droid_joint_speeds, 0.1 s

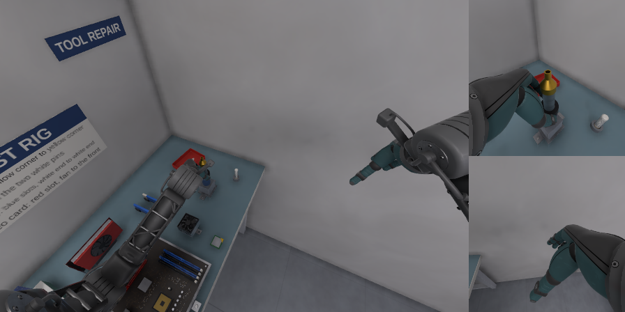R joints 83 22 -63 86 -126 91 -104, 638 -38 1162, -1 29 -96, 96 -26 -9, 96, tips 15 -12 123, 21 106 124, 4 106 125, -13 107 122. L joints -1 19 5 121 -11 -87 86, 514 410 920, 49 -12 -87, -22 -98 1, 21, tips 15 -22 124, 15 -71 125, 7 -45 63, -10 -43 56. Torso joints 364. Base. Camera 223 47 1527, 53 40 -75, 60 -80 0

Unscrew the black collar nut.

[0.00, 0.00, 0.00, 0.01, 0.00, 0.00, 0.01, 0.00, 0.000, 0.000, 0.000, 0.000, 0.000, 0.000, 0.000, 0.000, 0.000, 0.000, 0.000, 0.000, 0.48, -0.23, -0.37, -0.44, -0.85, -0.87, 0.97, 0.93, 0.000, 0.000, 0.000, 0.000, 0.000, 0.000, 0.000, 0.000, 0.000, 0.000, 0.000, 0.000, 0.001, 0.000, 0.000, 0.00]
